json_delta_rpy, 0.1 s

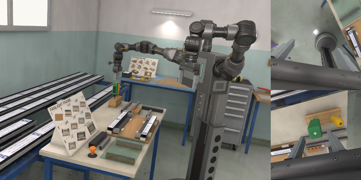R 417 -692 1081, 0 0 -100, -67 -75 0, 60. L 487 367 1310, 0 0 -100, 0 -100 0, 110. Base. Camera 1358 1406 1593, -47 -85 -25, -88 45 11

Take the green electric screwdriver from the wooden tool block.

{}
